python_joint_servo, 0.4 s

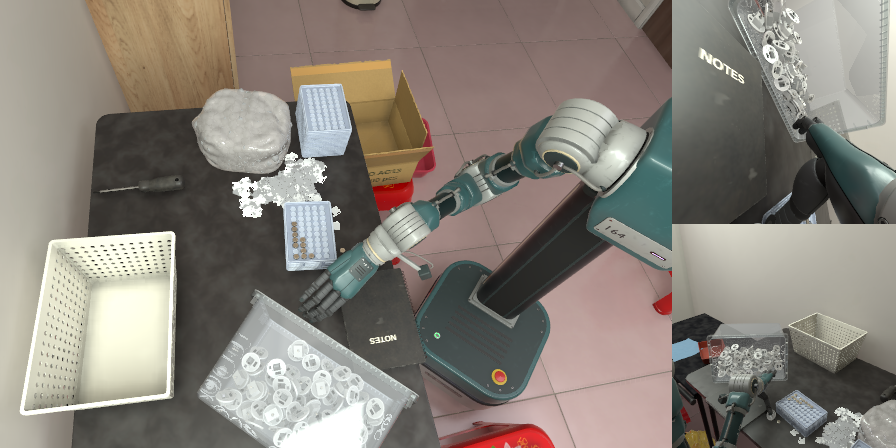R joints -19 14 26 128 9 -64 -25, 387 -406 26, 13 -50 -86, 99 7 11, 96, tips 16 -36 106, 21 130 107, 4 130 108, -13 131 104, -31 125 84. Torso joints 612. Camera 731 -259 949, -45 -21 -87, -56 82 10
arm.servo_j([-0.339, 0.239, 0.462, 2.233, 0.165, -1.114, -0.440])
arm.gripper.move(0.096)
arm.move_thumb(0.016, -0.036, 0.106)
arm.move_index(0.021, 0.130, 0.107)
arm.move_middle(0.004, 0.130, 0.108)
arm.move_ring(-0.013, 0.131, 0.104)
arm.move_little(-0.031, 0.125, 0.084)
torso.move(0.612)

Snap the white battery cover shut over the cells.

arm.servo_j([-0.340, 0.235, 0.458, 2.218, 0.160, -1.096, -0.442])
arm.move_thumb(0.015, -0.036, 0.106)
arm.move_index(0.021, 0.129, 0.107)
arm.move_middle(0.004, 0.131, 0.108)
arm.move_little(-0.030, 0.125, 0.084)
